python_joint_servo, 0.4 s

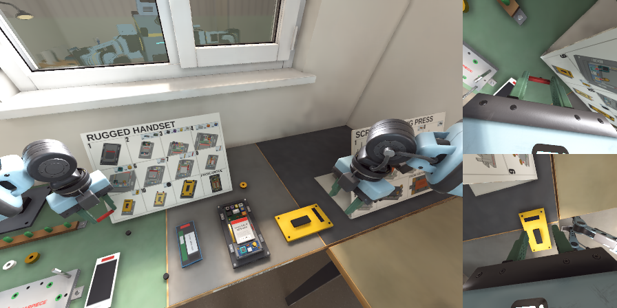R joints 122 67 -100 118 -89 85 -53, 433 -324 136, 0 0 -100, -97 -25 0, 48. L joints 95 66 -75 111 81 -90 92, 455 356 96, 0 0 -100, 75 -66 0, 43. Torso joints 421. Base. Head -3 41. Camera 190 -4 537, 75 -4 -66, -5 -100 0
right.servo_j([2.130, 1.162, -1.748, 2.063, -1.559, 1.486, -0.929])
right.gripper.move(0.048)
left.servo_j([1.662, 1.159, -1.301, 1.939, 1.422, -1.574, 1.611])
left.gripper.move(0.043)
torso.move(0.421)
base.move(0.000, 0.000, 0.000)
head.move(-0.050, 0.720)

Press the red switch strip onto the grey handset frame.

right.servo_j([2.131, 1.162, -1.747, 2.063, -1.559, 1.487, -0.930])
left.servo_j([1.711, 0.912, -1.359, 2.021, 1.397, -1.622, 1.352])
left.gripper.move(0.033)
